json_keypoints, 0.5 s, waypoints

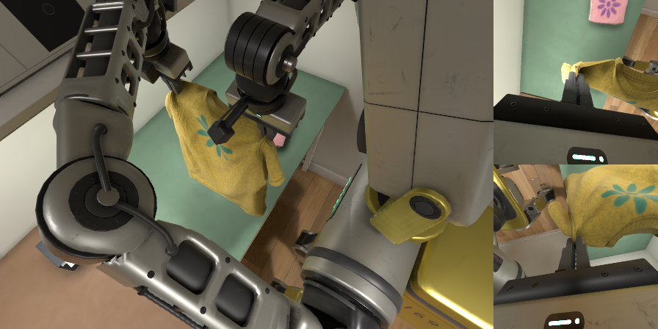R 279 -29 1222, 4 -25 -97, 100 5 2, 4. L 512 -20 1221, 13 -24 -96, -99 -7 -12, 4. Base. Camera 137 228 1595, 31 -41 -86, -81 -58 -2
{"right": {"points": [274.3, 1.0, 1338.6, 266.6, -29.2, 1222.1, 290.7, -28.1, 1222.7]}, "left": {"points": [496.2, 8.9, 1336.6, 500.1, -20.3, 1219.7, 523.5, -18.8, 1222.4]}, "base": [0.0, 0.0, 0.000]}

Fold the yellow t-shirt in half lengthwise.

{"right": {"points": [279.7, -30.9, 1343.5, 273.2, -72.9, 1230.8, 293.2, -72.1, 1231.2]}, "left": {"points": [493.6, -22.7, 1340.8, 506.4, -63.7, 1228.2, 526.4, -61.8, 1231.7]}, "base": [-0.2, 0.0, 0.000]}
